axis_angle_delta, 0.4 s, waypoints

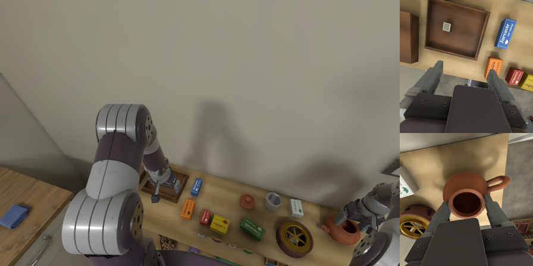R 459 -455 98, -1 0 -100, 0 -100 0, 73. L 385 280 149, 21 7 -97, -1 -100 -7, 94. Base. Camera 22 23 868, 69 21 -69, 29 -96 0

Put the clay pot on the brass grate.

right position: -0.5 1.0 4.1; rotation: -0.79 0.37 0.48 0.1; gripper: 6.3
left position: 0.0 0.0 0.0
base: 0.0 0.0 0.0
